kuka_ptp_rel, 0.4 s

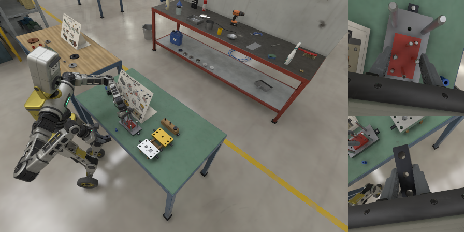R joints 127 81 -96 124 -78 84 20, 393 -291 1160, 45 21 -86, 42 -91 0, 26. L joints 65 30 -75 100 -121 72 22, 490 31 913, 31 -31 -90, -71 -70 0, 52. Torso joints 435. Base. Camera 736 -887 2108, 8 63 -77, 100 -5 7

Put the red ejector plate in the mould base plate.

R: GRIP(13.6)
L: PTP_REL {A1 3.31, A2 -0.01, A3 2.05, A4 1.53, A5 3.25, A6 3.84, A7 0.57}
